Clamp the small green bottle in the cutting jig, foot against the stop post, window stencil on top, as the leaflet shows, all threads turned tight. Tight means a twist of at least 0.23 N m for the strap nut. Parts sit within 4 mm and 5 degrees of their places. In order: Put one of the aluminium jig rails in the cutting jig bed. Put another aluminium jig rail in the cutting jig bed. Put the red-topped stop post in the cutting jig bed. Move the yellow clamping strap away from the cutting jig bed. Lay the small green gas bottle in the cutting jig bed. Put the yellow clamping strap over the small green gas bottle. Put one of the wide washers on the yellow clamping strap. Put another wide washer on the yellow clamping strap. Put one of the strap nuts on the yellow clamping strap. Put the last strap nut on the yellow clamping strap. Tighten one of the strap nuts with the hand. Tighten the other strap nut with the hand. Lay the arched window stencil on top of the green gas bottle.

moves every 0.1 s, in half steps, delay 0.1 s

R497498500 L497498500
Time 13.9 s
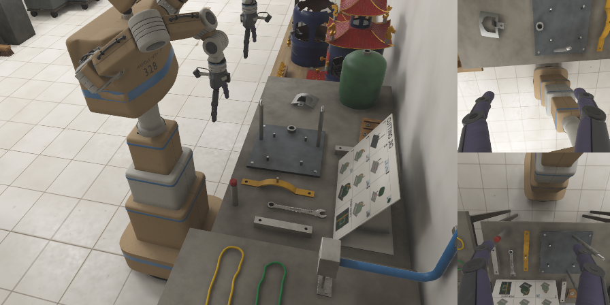C541 R480687529500600500529500596126t500426646i500574647e437602497 L510672614500600500471500404126t500575646i500426647e474594656

R496502499 L497502500
R496512499e512532494 L496512499e508522496
R497526500e515558489 L496526499e510540497
R498542499e517572490 L497540500e511554498
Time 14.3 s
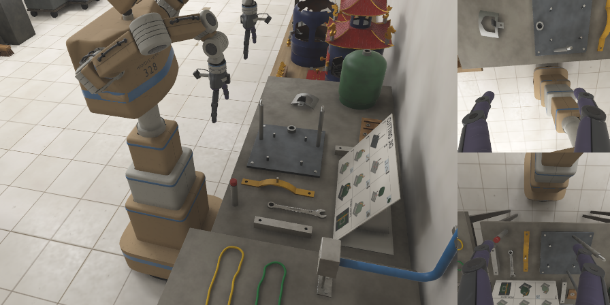C541 R480689529500600500529500596126t500426646i500574647e438604496 L510674614500600500471500404126t500575646i500426647e474595656

R498550499e516574492 L497550500e513558499
R496552499e516574492 L496552499e513560499
R496548499e513568495 L496548499e511556498
R497544500e511560498 L496542499e510552497
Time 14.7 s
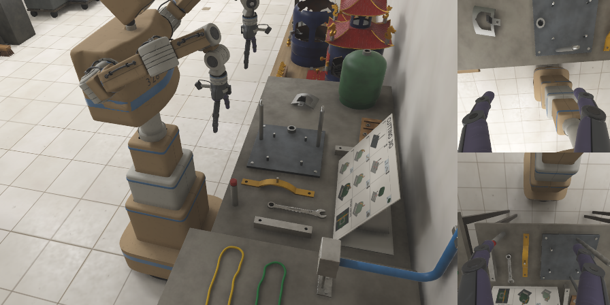C541 R480700529500600500529500596126t500426646i500574647e441619494 L510685614500600500471500404126t500575646i500426647e477607657

R497540500e507554500 L497540500e508550496
R497538500e504548501 L498538499e506548495
R497540500e504546501 L497540500e508552496
R496542499e504546501 L496542499e510554497
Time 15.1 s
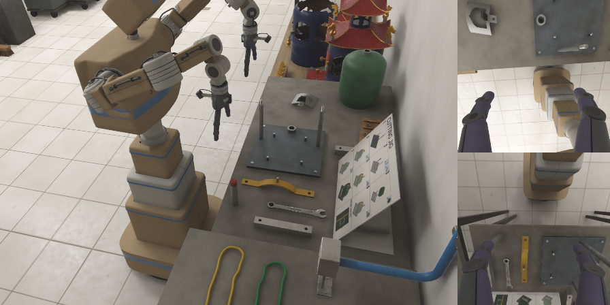C541 R480709529500600500529500596126t500426646i500574647e442631493 L510694614500600500471500404126t500575646i500426647e478617658

R496540499e504544501 L496540499e510554497
R497538500e504544501 L497540500e510552497
R497534500e503540502 L497534500e508550496
R497522500e499530504 L496520499e503536492
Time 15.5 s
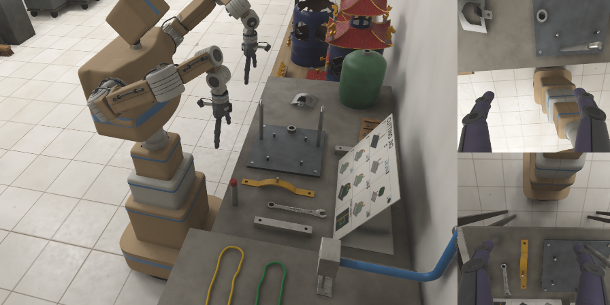C541 R480718529500600500529500596126t500426646i500574647e442640492 L510703614500600500471500404126t500575646i500426647e480628658

L496506499
R496498499
hold
hold
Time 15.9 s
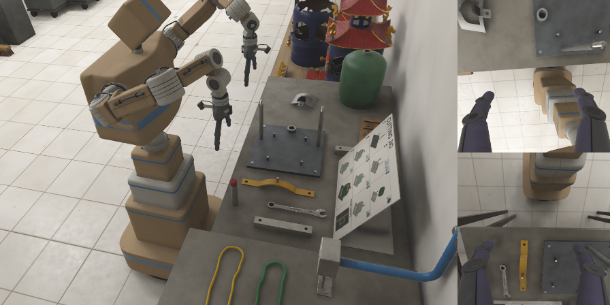C541 R480719529500600500529500596126t500426646i500574647e442643493 L510705614500600500471500404126t500575646i500426647e479632658

hold
L500506510496474502500t500493500i500507500e499500509
L505516521494446505500t500488500i500512500e494498523
L506518526493434507500t500489500i500511500e493498527
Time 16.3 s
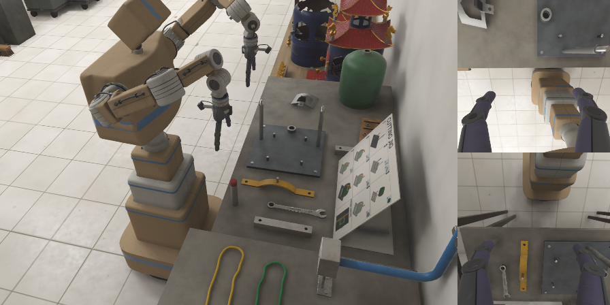C541 R480720529500600500529500596126t500426646i500574647e442643493 L511706615499600498483498401123t500570646i500431647e479632659

L505518528493434507500t500491500i500511500e495500528
L505518528493434507500t500493500i500511500e501510533
L505518528494434508500t500495500i500511500
L505516528494434508500t500495500i500511500
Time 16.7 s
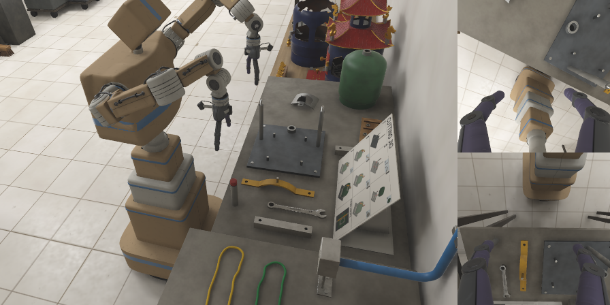C541 R480720529500600500529500596126t500426646i500574647e442643493 L513710620495600492531494405096t500558646i500445647e478632666

L507516529496434509500t500494500i500511500
L507514529495436511500t500493500i500511500
L506514526496440509500t500492500i500511500
L501508516498462506500t500492500i500511500
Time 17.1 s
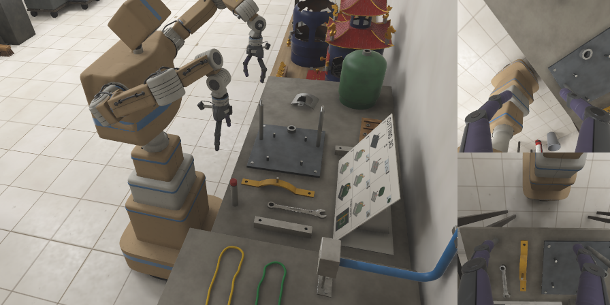C541 R480720529500600500529500596126t500426646i500574647e442643493 L514714627493599485571494430075t500550646i500458647e480638674

Lt500492500i500505500
Lt500492500i500505500
Lt500492500
Lt500498499i500507499
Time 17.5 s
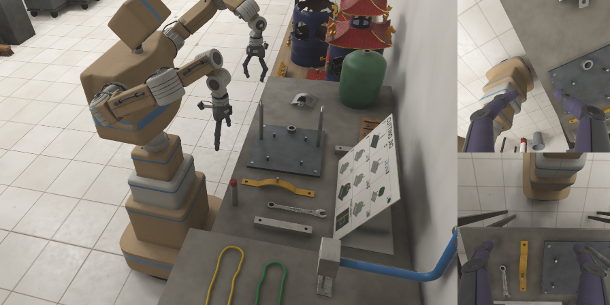C541 R480720529500600500529500596126t500426646i500574647e442643493 L515715628493598484579496439057t500540646i500466647e480640677

Lt500488498i500521495
L496496499t500496499i500504499
L494494498t500497500i500494501
hold
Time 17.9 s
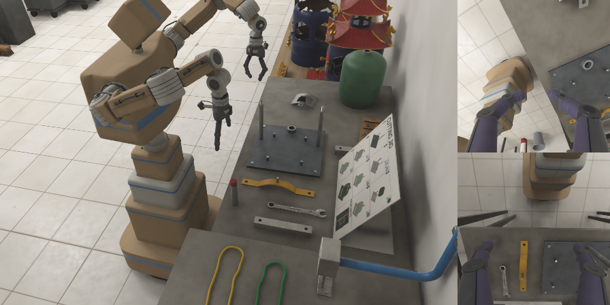C541 R480720529500600500529500596126t500426646i500574647e442643493 L515715628493599484579496438038t500532645i500477645e480640677

hold
hold
hold
B501500497
B506500489
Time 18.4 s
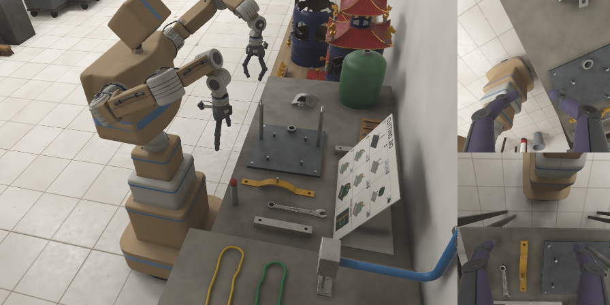C541 R480720529500600500529500596126t500426646i500574647e442643493 L514715628493599484579496438048t500533646i500468647e480640677

B512499478
B518498466
B524497454
B530497444
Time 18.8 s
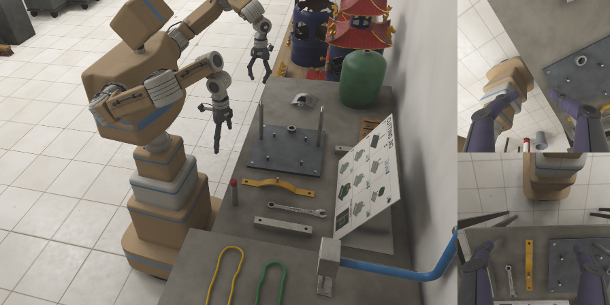C541 R481720523500600500535500594126t500426646i500574647e441643488 L521715619492598485575496434048t500533646i500468647e489640670

B535496435
B538495429
B541495423
B542495420
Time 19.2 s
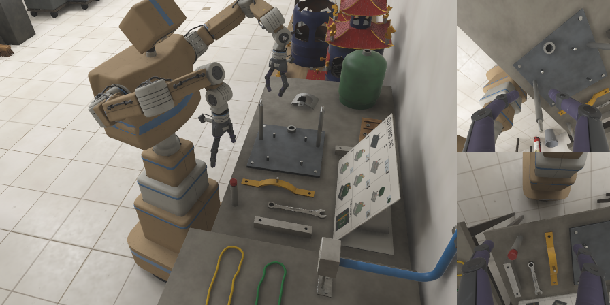C541 R481720502500600500551500586126t500426646i500574647e435643476 L537715590489598486562496421048t500533646i500468647e515640646

B543494419
B543494418
B541495423
B539495427
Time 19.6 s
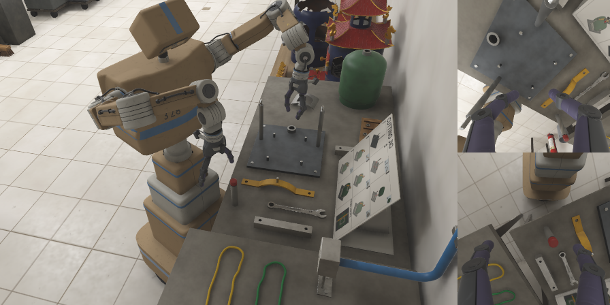C541 R475720476500600500570500572126t500426646i500574647e424643462 L550715549487599489542496409048t500533646i500468647e542640608

B536495433
B531496441
B527497450
B521498461
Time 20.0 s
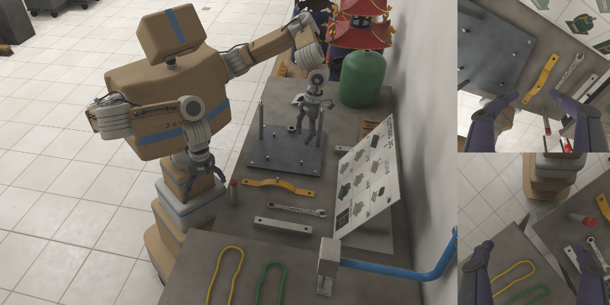C541 R465720457500600500582500557126t500426646i500574647e412643452 L553715512485599492523496403048t500533646i500468647e557640573

B514499472
B508499484
hold
hold
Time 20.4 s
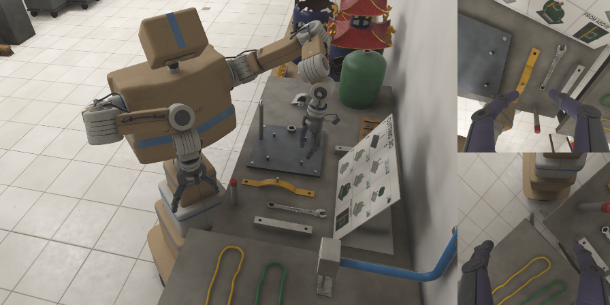C541 R460720449500600500587500549126t500426646i500574647e407643449 L552715497484599494514496401048t500533646i500468647e561640557

hold
hold
hold
hold
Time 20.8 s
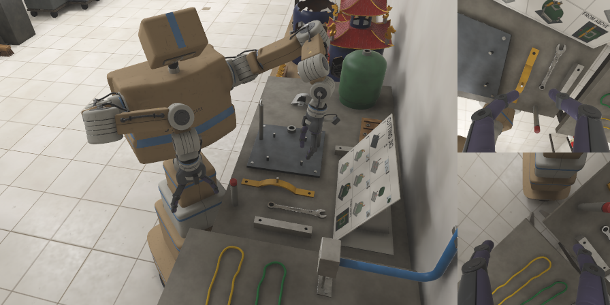C541 R460720449500600500587500549126t500426646i500574647e407643449 L552715497484599493514496401048t500533646i500468647e561640556

hold
L510504510502468504500
L523512519505438511500e516514523
L531518522507424515500e518518530
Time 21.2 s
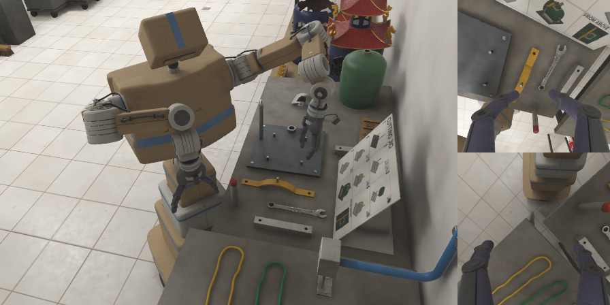C541 R460720448500600500587500549126t500426646i500574647e407643449 L553715497484598493522497403048t500533646i500468647e562641557

L531518522508422513500
L531518522508422513500
L532516525508422513500
L533516526507422515500
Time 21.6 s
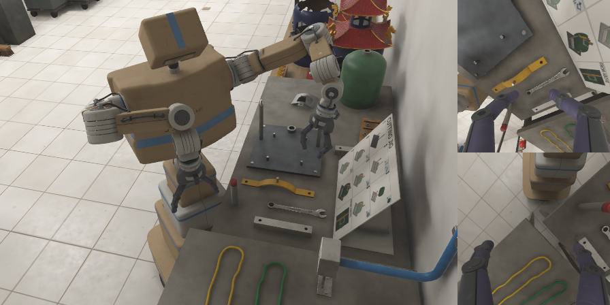C541 R460720449500600500587500549126t500426646i500574647e407643449 L560720501479597488570506429048t500533646i500468647e567646564

L533518526508422516500
L535518527508422516500
L538518529510424514500
L541518532510426514500e508520530
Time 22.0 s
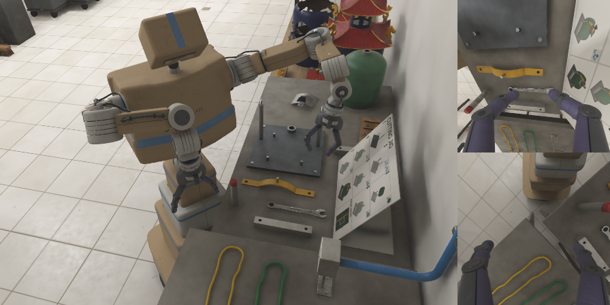C541 R460720449500600500587500549126t500426646i500574647e407643449 L568724506477595481596519478048t500533646i500468647e571653573

L544520535510424517500
L550522540508424516500
L560526550510422517500
L570530561511426515500
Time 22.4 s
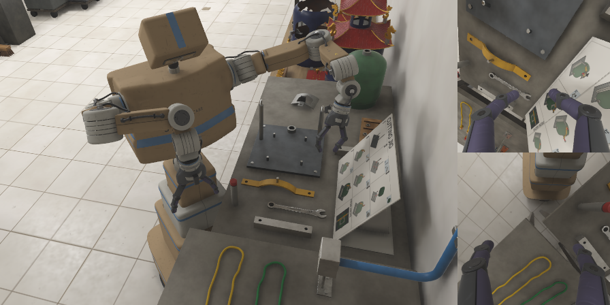C541 R460720449500600500587500549126t500426646i500574647e407643448 L578729513478594475590529532048t500533646i500468647e573658581

L577532568510430514500
L583536573508438510500
L585540577505448506500
L586544575503456502500
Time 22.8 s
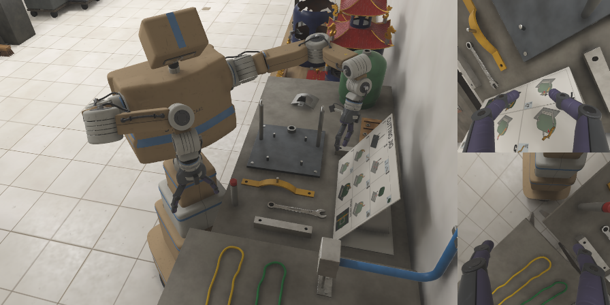C541 R460720449500600500587500549126t500426646i500574647e407643448 L595736527481594471558535573048t500533646i500468647e573665588

L586546575503458502500
L588548574502458501500
L581544566501462498500
L552528544501476498500
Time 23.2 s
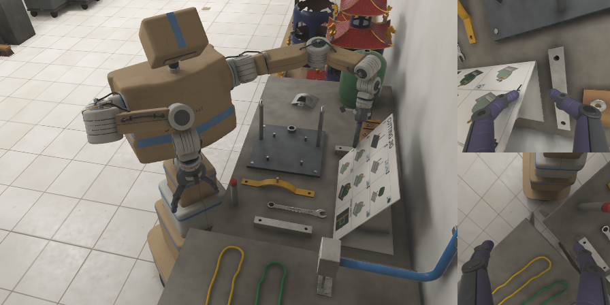C541 R460720449500600500587500549126t500426646i500574647e407643448 L614746542488594468531535589048t500533646i500468647e574670589

L518506515
hold
hold
L496496499500500497500
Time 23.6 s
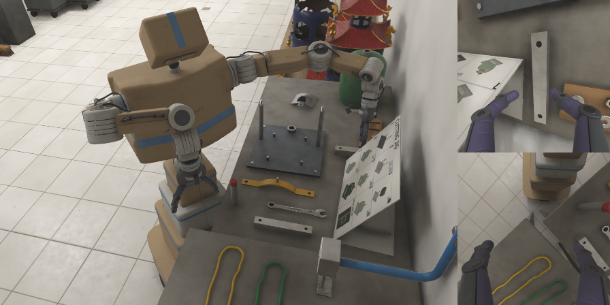C541 R460720448500600500587500549126t500426646i500574647e406643448 L621750548491594467521534592048t500533646i500468647e575672585

hold
L494508501
L494528498
L494542498
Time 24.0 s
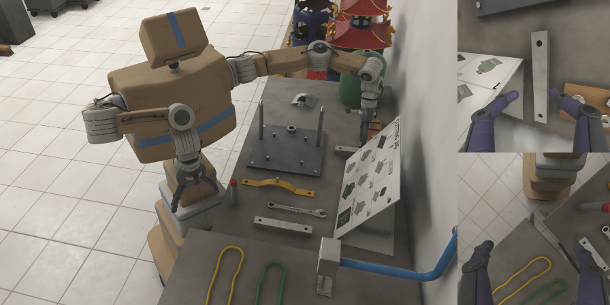C541 R460720449500600500587500549126t500426646i500574647e407643448 L621751548492594467521534592048t500533646i500468647e575672587

L494546501
L494538501500502497500
L496526499
L496514499
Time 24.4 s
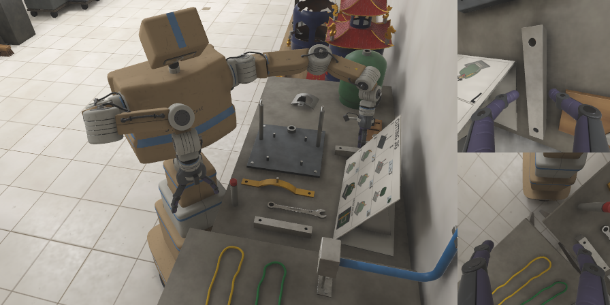C541 R460720449500600500587500549126t500426646i500574647e407643448 L621761547492594467522534591048t500533646i500468647e575676587

hold
hold
L496496502t500496501i500505500
hold
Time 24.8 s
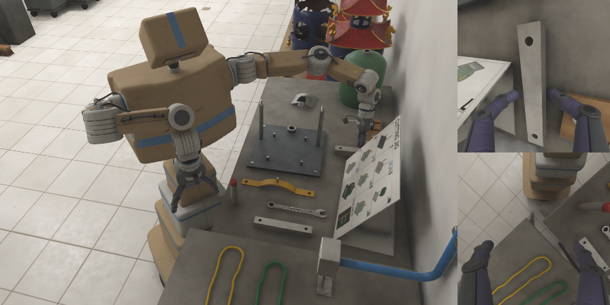C541 R460720449500600500587500549126t500426646i500574647e407643448 L621763547493594467522534591048t500532646i500468647e575677587

Lt500496500i500505500
Lt500495500i500505500
Lt500494500i500505500
Lt500495500i500505500
